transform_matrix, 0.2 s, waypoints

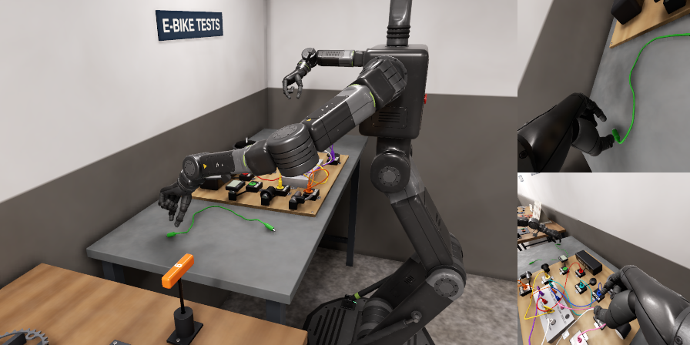R 429 -399 1114, -29 50 -82, 86 50 0, 12, tips 15 28 124, 15 66 125, 6 43 74, -10 40 66, -21 39 59. L 557 404 874, 18 27 -94, -82 58 1, 16, tips 15 -25 125, 15 -69 125, 7 -44 74, -10 -40 66, -21 -39 59. Base. Camera -79 1299 1421, 35 -87 -35, -93 -37 -2
right matrix: -0.415 0.864 -0.286 0.429 0.706 0.504 0.497 -0.399 0.573 0.004 -0.819 1.114; gripper: 0.012; thumb: 0.015 0.028 0.124; index: 0.015 0.066 0.125; middle: 0.006 0.043 0.074; ring: -0.010 0.040 0.066; little: -0.021 0.039 0.059
left matrix: -0.547 -0.816 0.185 0.557 -0.770 0.577 0.271 0.404 -0.328 0.006 -0.945 0.874; gripper: 0.016; thumb: 0.015 -0.025 0.125; index: 0.015 -0.069 0.125; middle: 0.007 -0.044 0.074; ring: -0.010 -0.040 0.066; little: -0.021 -0.039 0.059
base: 0.000 0.000 0.000

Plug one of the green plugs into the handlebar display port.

right matrix: -0.415 0.864 -0.287 0.429 0.706 0.504 0.497 -0.400 0.574 0.004 -0.819 1.114; thumb: 0.015 0.027 0.124; index: 0.015 0.067 0.125; little: -0.021 0.040 0.059
left matrix: -0.543 -0.829 0.138 0.563 -0.802 0.560 0.210 0.405 -0.251 0.003 -0.968 0.878; thumb: 0.015 -0.025 0.124; index: 0.015 -0.068 0.125; middle: 0.006 -0.044 0.074; ring: -0.010 -0.041 0.066; little: -0.021 -0.040 0.058
